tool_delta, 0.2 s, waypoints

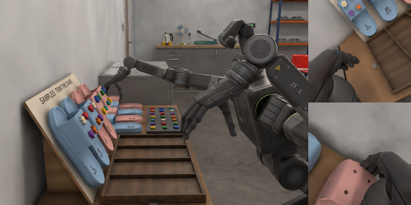R -233 375 1644, 0 100 0, -100 0 4, 80, tips 15 0 125, 21 95 126, 4 95 125, -13 95 122, -27 94 107. L 135 247 701, 0 100 0, 100 0 2, 96, tips 15 12 123, 21 -106 124, 4 -106 125, -13 -107 122, -28 -104 102. Base. Camera 432, 0 24 97, 100 0 0

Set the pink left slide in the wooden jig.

R500500500500500500483t500520500i500488501m500495500r500497500l500497501 L500500500500500500500 B500500500
